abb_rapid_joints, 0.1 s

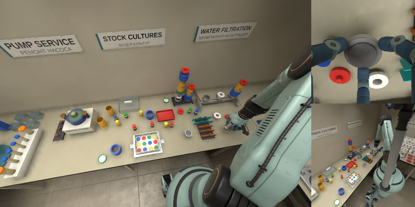R joints 47 38 117 11 21 -105, 282 -327 67, 0 -1 -100, 67 74 0, 46, tips 0 -31 146, 27 15 147, -26 15 147. Torso joints 307. Base. Head -9 54. Camera 42 199 770, 58 -9 -81, -15 -99 0
MoveAbsJ [47.3,38.5,116.7,10.9,21.1,-105.1], vmax, fine, tool0;
g_MoveTo 45.6;
Set_thumb [0.0,-31.2,146.4];
Set_index [26.8,15.3,146.6];
Set_middle [-26.1,15.4,146.6];
Set_torso [307.0];
Set_base [0.0,0.0,0.0];
Set_head [-8.6,54.4];

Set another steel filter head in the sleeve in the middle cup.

MoveAbsJ [45.4,35.3,112.6,8.7,27.8,-97.5], vmax, fine, tool0;
g_MoveTo 30.6;
Set_thumb [0.0,-22.6,143.7];
Set_index [14.3,8.0,141.7];
Set_middle [-14.0,8.7,141.8];
Set_base [0.0,-0.2,0.0];
